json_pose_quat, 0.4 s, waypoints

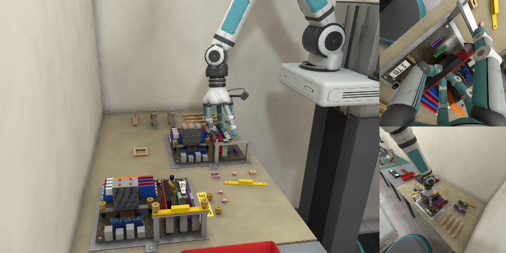R 460 82 883, -1 24 -97, 100 -2 -1, 10, tips 0 -14 146, 92 -30 144, 7 10 146, -7 10 145, -89 -29 145. Base. Camera 760 1122 1332, -17 -91 -38, -98 18 1
{"arm": {"position": [0.460, 0.082, 0.883], "rotation": [0.091, -0.709, -0.695, -0.083], "gripper": 0.010, "thumb": [0.000, -0.014, 0.146], "index": [0.092, -0.030, 0.144], "middle": [0.007, 0.010, 0.146], "ring": [-0.007, 0.010, 0.145], "little": [-0.089, -0.029, 0.145]}, "base": [0.000, 0.000, 0.000]}

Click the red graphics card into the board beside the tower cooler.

{"arm": {"position": [0.460, 0.082, 0.873], "rotation": [0.091, -0.709, -0.695, -0.084], "gripper": 0.024, "thumb": [0.000, 0.021, 0.116], "middle": [-0.003, -0.020, 0.123], "ring": [0.003, -0.019, 0.122]}}
